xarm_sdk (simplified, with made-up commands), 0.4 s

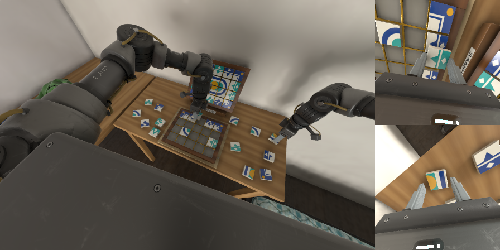R 562 -337 822, 0 0 -100, -88 47 0, 58. L 546 111 844, 0 1 -100, 99 -12 0, 47. Base. Camera 115 22 1414, 51 18 -84, 33 -95 0
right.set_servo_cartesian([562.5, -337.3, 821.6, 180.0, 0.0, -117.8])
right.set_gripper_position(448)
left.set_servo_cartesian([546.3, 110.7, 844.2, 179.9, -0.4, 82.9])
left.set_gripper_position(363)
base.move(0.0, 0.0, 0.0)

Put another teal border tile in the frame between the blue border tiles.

right.set_servo_cartesian([562.3, -336.7, 821.4, 180.0, 0.0, -117.8])
left.set_servo_cartesian([535.7, 83.1, 831.4, 179.9, 0.1, 84.3])
left.set_gripper_position(317)
